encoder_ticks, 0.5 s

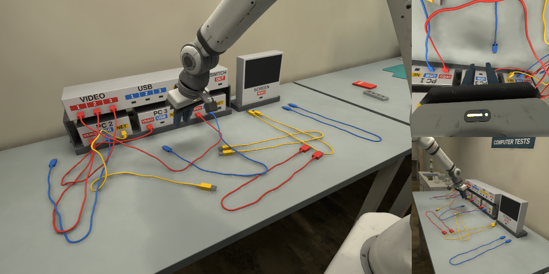R joints -5 22 109 -5 22 7, 651 42 99, 46 1 -89, -2 100 0, 25. Torso joints 404. Camera 141 381 412, 65 -55 -53, -67 -74 -5
1994,2299,3285,1995,2297,2133,25,404

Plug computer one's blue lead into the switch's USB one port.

1945,2336,3291,2008,2259,2117,25,405
